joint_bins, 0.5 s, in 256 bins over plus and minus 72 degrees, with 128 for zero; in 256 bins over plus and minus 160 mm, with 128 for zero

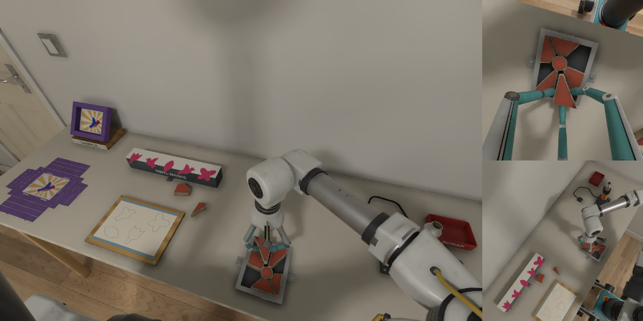R joints -25 115 49 123 -72 85 158, 444 -253 45, 0 0 -100, 32 95 0, 35, tips 0 -24 199, 21 12 200, -20 12 199. Torso joints 153. Base. Camera 123 -298 721, 67 22 -71, 27 -96 -4

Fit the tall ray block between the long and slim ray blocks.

128 127 127 129 127 128 128 29 128 128 128 128 128 128 128 128 128 128 128 128 128
